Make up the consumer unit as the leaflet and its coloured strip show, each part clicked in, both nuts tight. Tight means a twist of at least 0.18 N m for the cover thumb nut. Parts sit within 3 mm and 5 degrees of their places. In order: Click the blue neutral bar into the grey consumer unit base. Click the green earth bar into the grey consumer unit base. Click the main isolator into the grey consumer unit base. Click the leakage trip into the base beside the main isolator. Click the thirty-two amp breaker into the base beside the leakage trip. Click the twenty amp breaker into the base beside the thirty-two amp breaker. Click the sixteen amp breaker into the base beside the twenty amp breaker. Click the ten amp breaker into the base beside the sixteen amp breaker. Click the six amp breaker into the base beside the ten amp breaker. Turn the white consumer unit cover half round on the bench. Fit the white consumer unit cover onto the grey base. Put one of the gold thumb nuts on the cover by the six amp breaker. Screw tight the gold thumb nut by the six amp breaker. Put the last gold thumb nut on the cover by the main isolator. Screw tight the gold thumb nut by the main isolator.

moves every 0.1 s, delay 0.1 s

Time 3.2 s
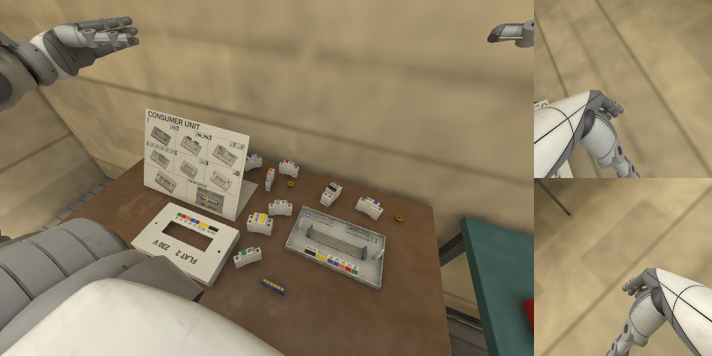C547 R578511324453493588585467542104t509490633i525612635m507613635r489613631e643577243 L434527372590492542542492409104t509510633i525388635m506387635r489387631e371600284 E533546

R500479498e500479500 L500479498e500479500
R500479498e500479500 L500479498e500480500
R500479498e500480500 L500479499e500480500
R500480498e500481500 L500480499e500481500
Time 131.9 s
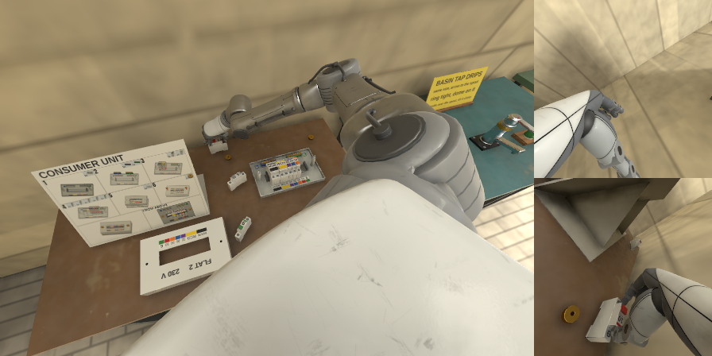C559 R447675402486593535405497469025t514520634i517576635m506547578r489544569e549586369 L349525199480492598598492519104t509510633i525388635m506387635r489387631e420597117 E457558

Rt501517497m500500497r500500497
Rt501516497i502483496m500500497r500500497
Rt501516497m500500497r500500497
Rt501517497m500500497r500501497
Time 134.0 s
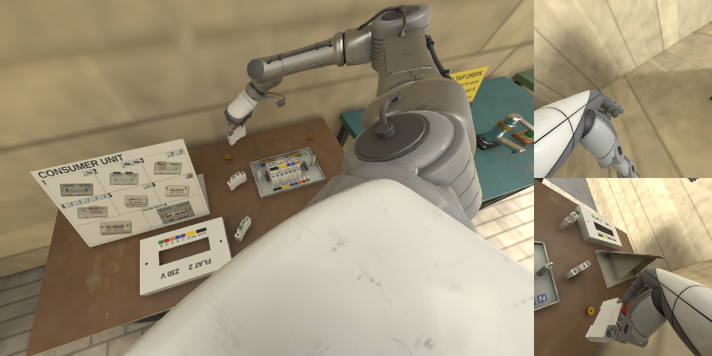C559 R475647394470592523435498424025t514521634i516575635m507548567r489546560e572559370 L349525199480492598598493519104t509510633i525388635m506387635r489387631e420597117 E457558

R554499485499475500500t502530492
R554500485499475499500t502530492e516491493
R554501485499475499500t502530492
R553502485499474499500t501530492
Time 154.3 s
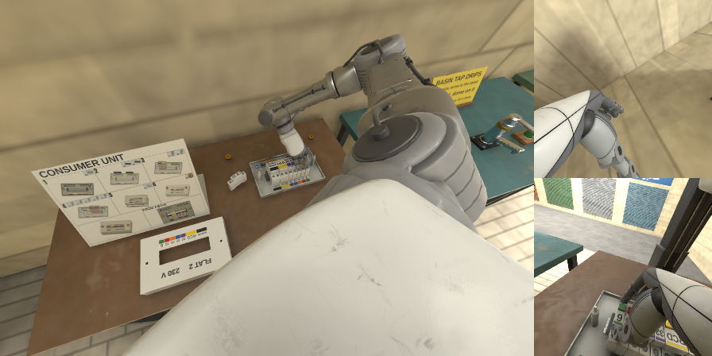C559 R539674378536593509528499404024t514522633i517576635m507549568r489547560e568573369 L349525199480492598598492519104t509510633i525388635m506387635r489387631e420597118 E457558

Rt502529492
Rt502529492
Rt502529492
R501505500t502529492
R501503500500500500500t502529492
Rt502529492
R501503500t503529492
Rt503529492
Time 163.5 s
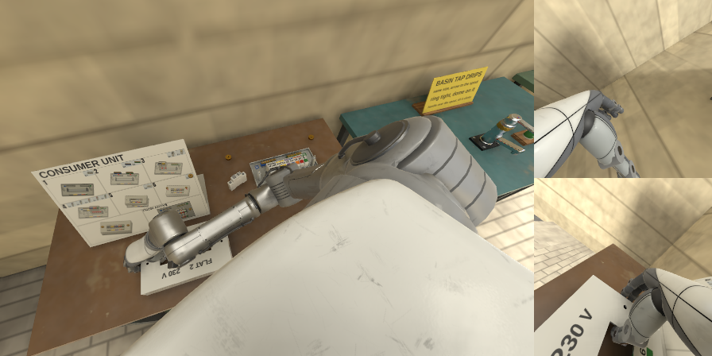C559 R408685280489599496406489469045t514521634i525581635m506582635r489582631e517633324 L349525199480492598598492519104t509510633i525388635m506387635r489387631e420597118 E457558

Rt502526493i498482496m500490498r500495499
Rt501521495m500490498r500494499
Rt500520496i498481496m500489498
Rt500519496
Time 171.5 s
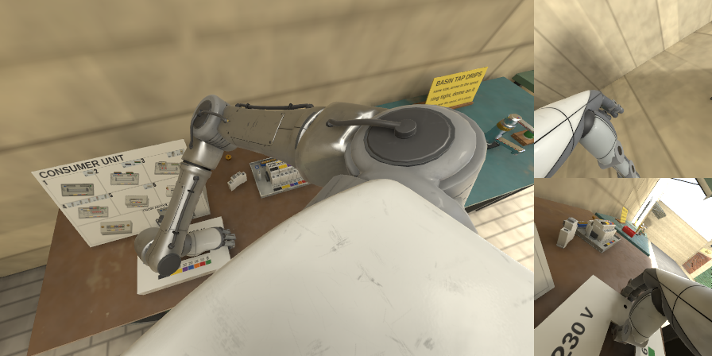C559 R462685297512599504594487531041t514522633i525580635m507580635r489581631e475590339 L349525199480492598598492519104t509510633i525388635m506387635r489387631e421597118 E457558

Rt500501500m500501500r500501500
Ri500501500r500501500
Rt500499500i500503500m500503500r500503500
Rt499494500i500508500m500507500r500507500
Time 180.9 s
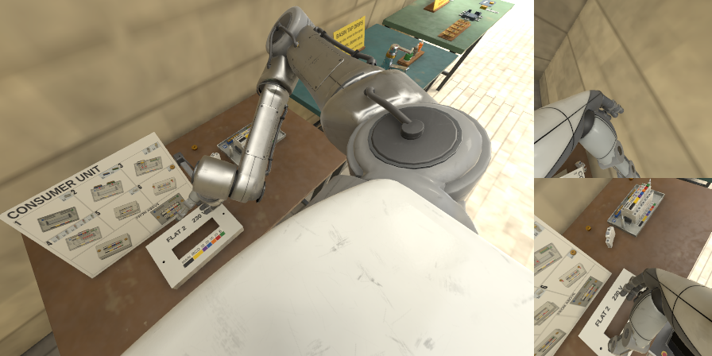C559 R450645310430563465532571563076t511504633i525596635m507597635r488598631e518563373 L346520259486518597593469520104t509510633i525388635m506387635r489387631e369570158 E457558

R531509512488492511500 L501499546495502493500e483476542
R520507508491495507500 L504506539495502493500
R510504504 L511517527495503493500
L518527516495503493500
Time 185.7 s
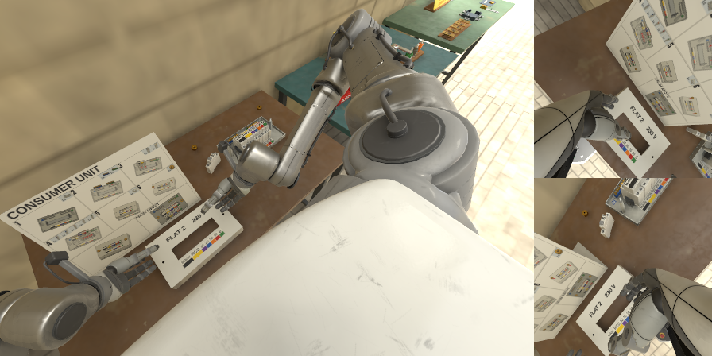C559 R461648315427545449515584552076t511504633i525597635m507597635r488598631e552564374 L427648282553545572553416513063t522433629i528355616m506353625r485363622e398623167 E457558

Lt506477481m499488489r497490491
Lt502493493i500499499m500494494r499495494
Lt501498497r499495494
Rt500504501i500504499m500501500 Lr500497496
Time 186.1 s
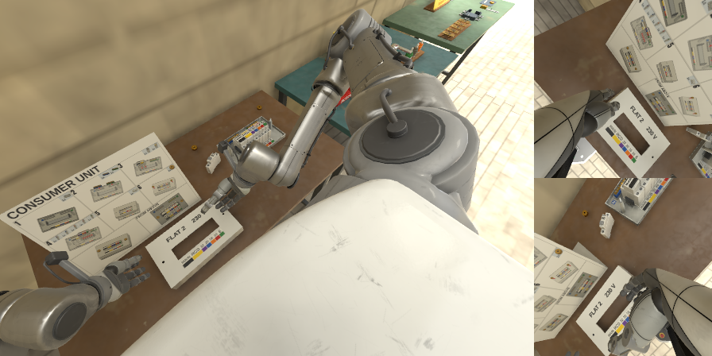C559 R461648315427545449515584552076t511504633i525597635m507597635r488598631e552564374 L427648282553545572553416513041t530397603i529345605m505335611r481346608e398623167 E457558

Rt504526503i501517497m499512501r500504500 Lt500499499
Rt510558496i502536487m499534498r499518498
Rt515579478i503544478m499549489r496534492
Rt515573463i502536476m499546480r493549477
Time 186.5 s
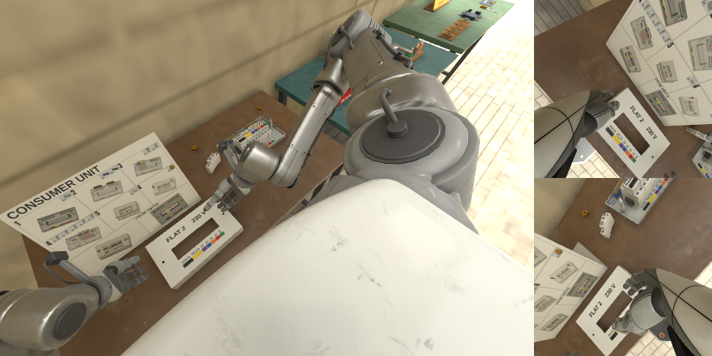C559 R461648315427545449515584552062t518546635i527625627m506623635r488611630e552564374 L427648282553545572553416513040t530396602i529345605m505334610r481344605e398623167 E457558

Rt510542472m499531479r494537478
Ri500508492m499515487
Rt501504496i500504496m499507493r499506494
Rt501502498
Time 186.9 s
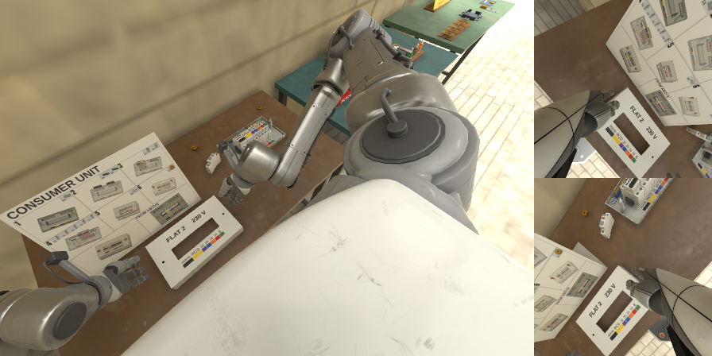C559 R461648315427545449515584552040t530603603i528653606m505663612r481655607e552564374 L427648282553545572553416513040t530396602i529345605m505334610r481344605e398623167 E457558

R501503499 L501504499
R501511499500500501500r500500499 L501511499
R500520499 L500520500
R500529499i500500499 L500529500500500499500
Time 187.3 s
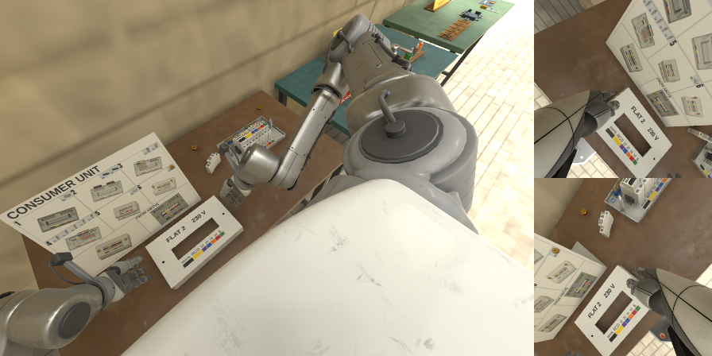C559 R461651315426545449515584552040t530604601i529655605m504665610r481656606e553566374 L427651282553545572553416513040t530396602i529345605m505334610r481344605e399624167 E457558

R500532499 L501532500
R500530498i501500500 L502530500500500500500
R498522496 L504522501
R495512494 L506512504
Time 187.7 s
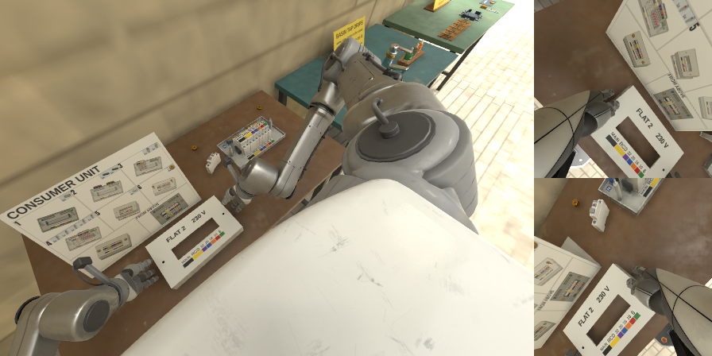C559 R460664314426544449515584552040t530604601i529655604m504665610r481657605e552576371 L427664283554544572553416513040t530396602i529345605m505334610r481344605e403626164 E457558

R493505493 L507505506
R493501491 L508501507e506508509
R493500492i499500500 L509499507e506507510
R493499492i500501499 L509499506i500503503e504505509
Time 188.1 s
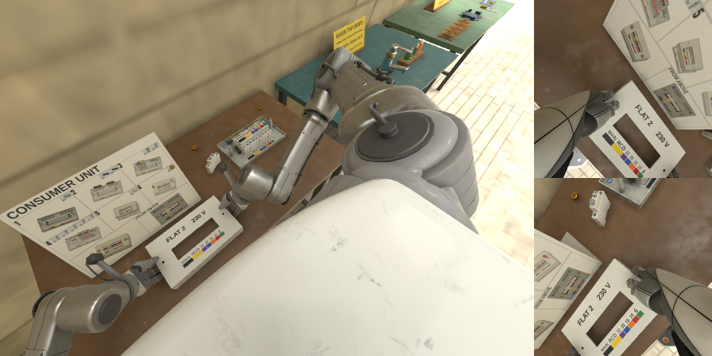C559 R457667311426545450515584553041t530604601i529656603m504667609r481657604e547581370 L430666286553545572553416513041t530396602i529344603m505333609r481343604e406629168 E457558

R493499492r500499502 L509499506i500504504e504505508
R494499492i500499501r500499502 L507499506i500503503
R495499493i499497503r500497504 L507499505m500504504
Ri499496504m500496505r500494507 Lm500504505
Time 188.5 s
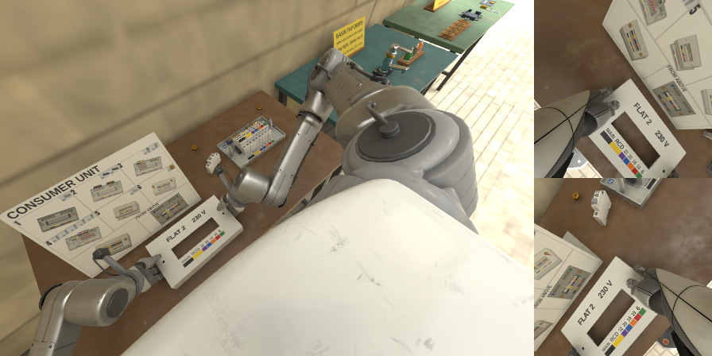C559 R456667310427547451517582554044t530604601i530660599m505670605r481661600e544581371 L432667287552547571554417515043t530396602i529341600m505331606r481340601e407631170 E457558

Ri499495506r500493508 Lm500505506r499503504
Ri499493509m500495507r500494507 L505498502i500505506
Ri499492509m500494507r500493508 Li500506507m500507508r499504506
R497496495i499492509m501493509 L505496502r500506507
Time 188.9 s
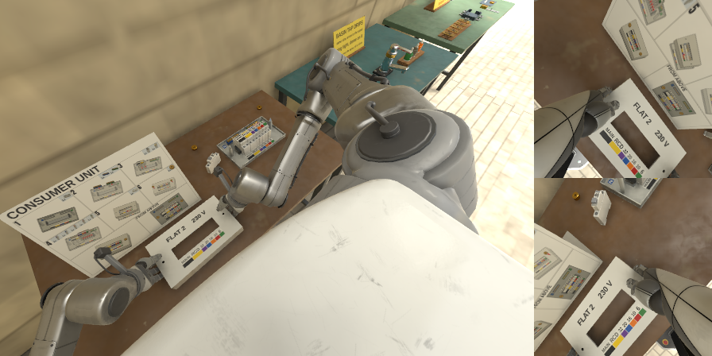C559 R456667310427548451517582554043t530604601i529658600m504669606r481660601e543581371 L432667287552548571554418515044t530396602i529341599m504330605r481339600e407631171 E457558

R497491495i499494507r500493508 L505491502i500509510m500507509r500508509
R496484494i499492509m501492509 L505484503i500509510m500507509r500508509
R496476494r500493508e505490503 L506476503i500509510m500509510r500508509
R496467494i500494508m501491509r501493509e505484504 L506468504i500509510m500508509r500508509
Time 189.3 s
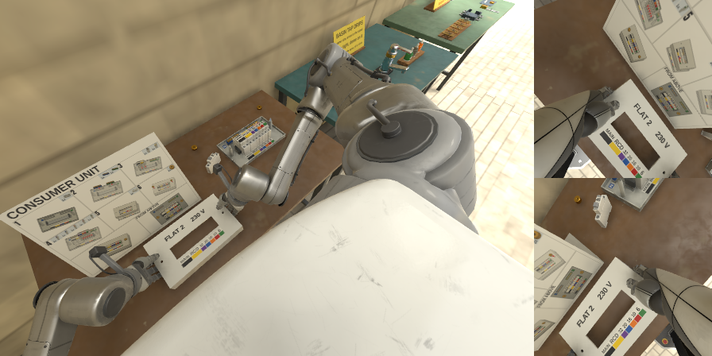C559 R456663310427548452518582554042t530604601i529657601m504668607r480659602e543579371 L431662287551548571555418516042t530396602i529343601m504332607r481341602e406630171 E457558

R496461494i500493508m501492509r501492509e505478506 L506462504i501509510m500508509r500508509
R495460493i500492509m501491509r501491510 L506461504i501508509m501509509r500508509
R495464493i500491510m501491510r501492509 L507465503m501509509r501508509
R495472493r501491510 L507472504i501508509m500509509r501508509
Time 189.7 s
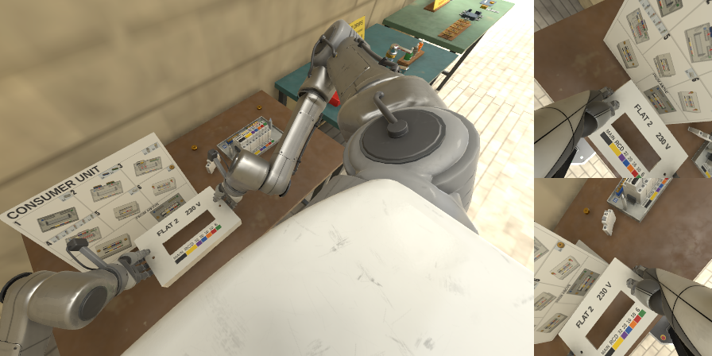C559 R456647310427549452519582555041t530604601i529657603m505667608r481658604e544569374 L431647287551549571555418517041t530396602i529344603m505333609r481342604e400628175 E457558

R495480493i499491510e500487502 L507480504i500509510r500509509
R495487493m500491510r500492509 L507488504m500509510
Ri499491510r500491510 L507494504r500509509
R495497492 L507497504504502496500i500509510
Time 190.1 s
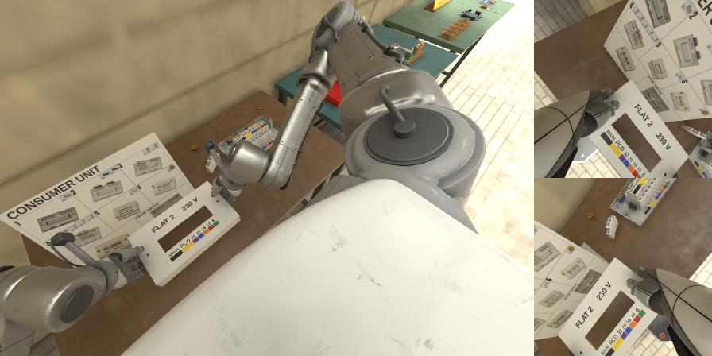C559 R456641311427549452519581555041t530604601i529656603m505667609r481658604e543561375 L431641287551549571556419517041t530396602i529344604m505334610r481343605e397626179 E457558

hold
Ri499491509m501491509r501490510 Lr500509509
Li500510510m500509509 B500496500
Ri499491509r501490509 Lm500510510r500509510 B500484500
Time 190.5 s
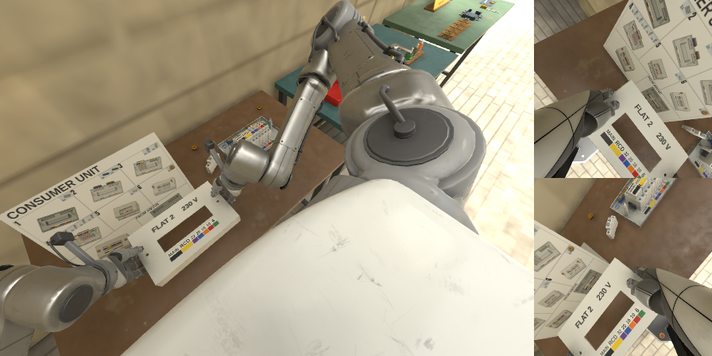C559 R456641311427549452519581555040t530604601i529656604m505666610r481657605e542561375 L431641287551549571556419517041t530396602i529344604m505334610r481343605e396626180 E457558

Ri499490510m501491509r501492508 B500469500
Rr501491508 B500456500
Lr501508509 B500450499
Lr501508508 B501452499
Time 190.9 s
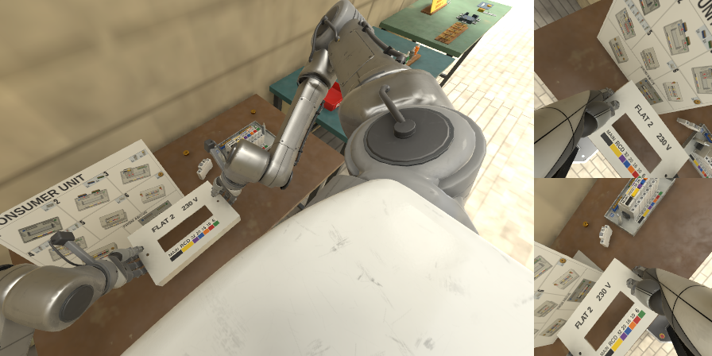C559 R457641311427550453519581555040t530604601i529655604m505666610r481656605e541561374 L431641287551549571556419517040t530396602i529345604m505334610r481343605e395626178 E457558

Ri499490510r501490510 Lr501509509 B501461500
R490497489 Li500510510m500509509r501510509 B500475500
Lr500508508
hold
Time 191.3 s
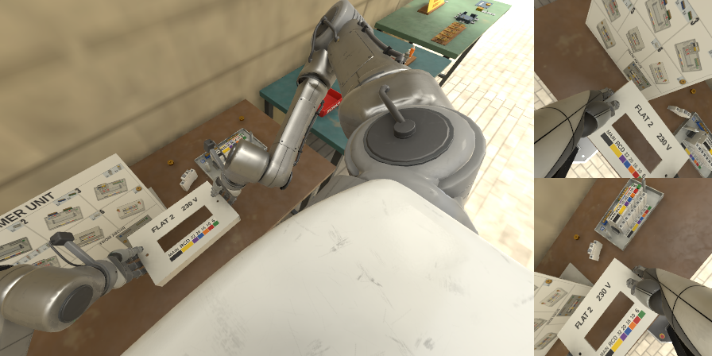C559 R456641310427549452519581555040t530604601i529655604m505665610r481656605e541561373 L431641286550550570556419518040t530396602i529345604m505335610r481344606e395626178 E457558

B500501500
Rm501492508 B500499500
B500497500
Ri499490510r501490510 B500496500
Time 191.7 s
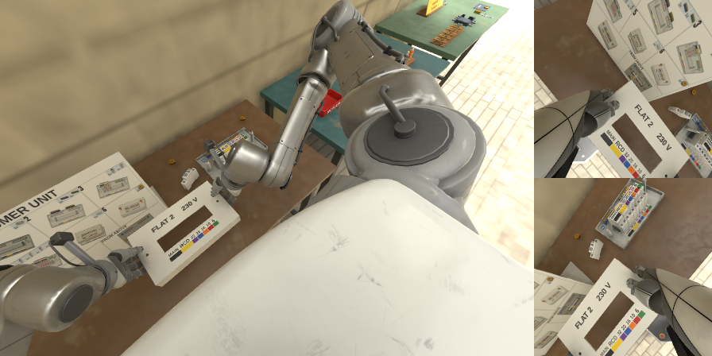C559 R456641311427550453519581555040t530604601i529655604m505665610r481656605e543561375 L431641287551550571556419517040t530396602i529345604m505335610r481344605e397626180 E457558

B500496500
Lr501508508 B500496500
B500496500
Li500511510 B500495500
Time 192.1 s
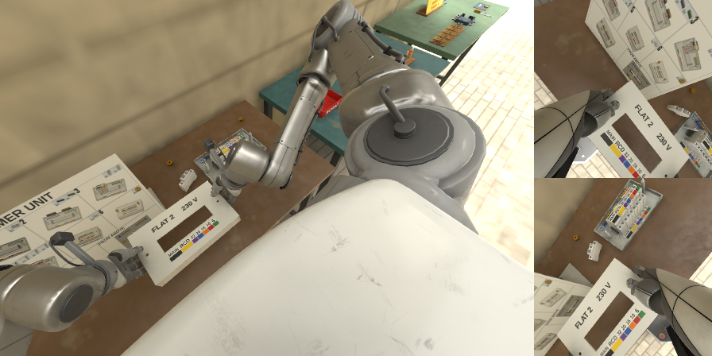C559 R456641311427550453519581555040t530604601i529655604m505665610r481656605e542561375 L431641287551550571556419517040t530396602i529345604m505335610r481344605e396626180 E457558

Lm500508509 B500494500
Rr501490511 B500493500
Li500511511 B500493500
Rm501493508r501491510 Li500512511m500507508 B500493500
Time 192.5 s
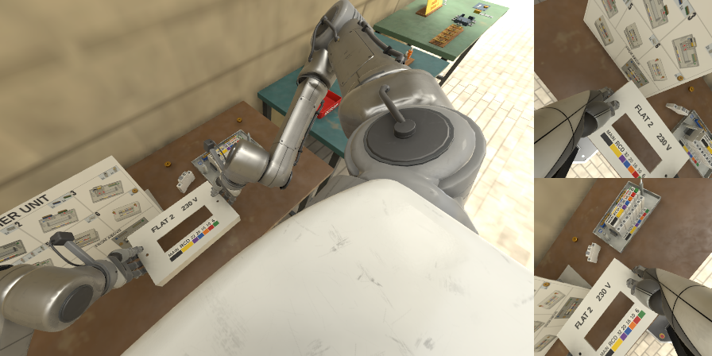C559 R456641311427549452519581555040t530604601i529655604m505665610r481656605e542561375 L431641287551550571556419517040t530396602i529345604m505334610r481344605e396626179 E457558

Ri499490511 Lm500507507 B500492500
Rr501492509 Li500512512 B500492500
Ri499489511r501492509 Li500512512 B500491500
Rm501493508r502490510 Lm500508508 B500491500
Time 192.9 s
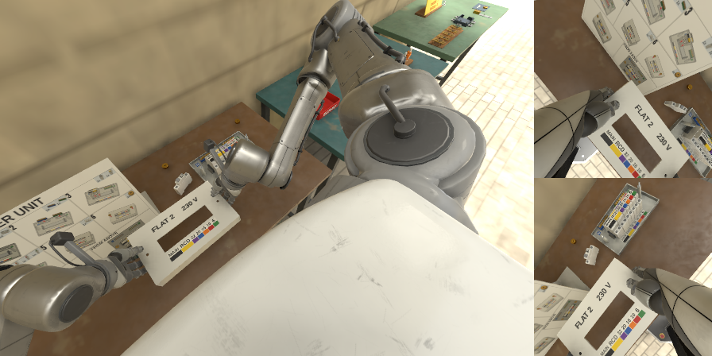C559 R456641311427549452519581555040t530604601i529655604m505666610r481657605e542561375 L431641287551550571556419517040t530396602i529345604m505334610r481344605e396626180 E457558

Rm501493507 Li500512512r500508509 B500491500
Rm501492508r501491509 B500490500
Rr501492508 Li500511512 B500490500
Rm501493507 Lr500508508 B500490500
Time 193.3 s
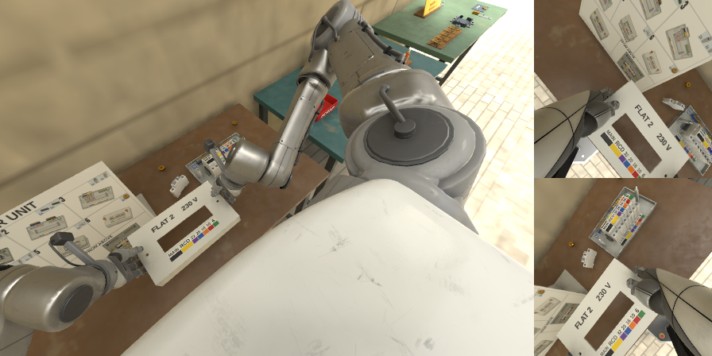C559 R456641311427550453519581555040t530604601i529655605m505665610r481656606e542561375 L431641287550550571556419517040t530396602i529345604m505334610r481343605e396626179 E457558

Lr500507508 B501490499
Rr501491508 Li500512512 B501489500
Li500513512r500507507 B500489500
B500489500
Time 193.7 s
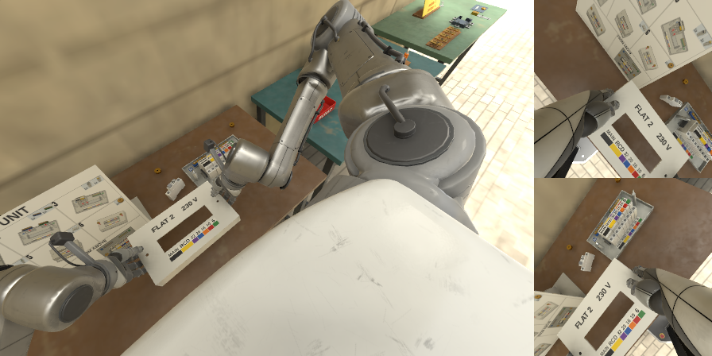C559 R456641311427549453519581555040t530604601i529655604m505666610r481656605e543561375 L431641287551550571556419517040t530396602i529345605m505334610r481343605e397626179 E457558

Rr501491509 Li500512511r500507508 B500489500
Lr500508508 B500489500
B500489500
Rr501490510 Lr501510509 B500489500
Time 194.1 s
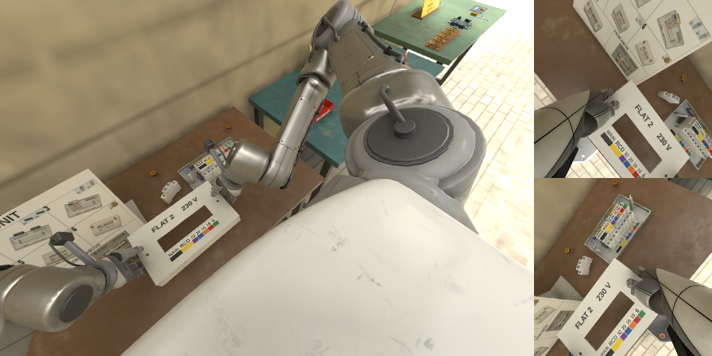C559 R456641311427549453519581555040t530604601i529655604m505666610r481656605e542561375 L431641287550550571556419517040t530396602i529345604m505335610r481343606e396626179 E457558

Ri499489511 Lr500508507 B500489500
Rr501490511 B500490500
Rm500493507 Li499511511m500508507 B500490500
Rr501491510 B500490499
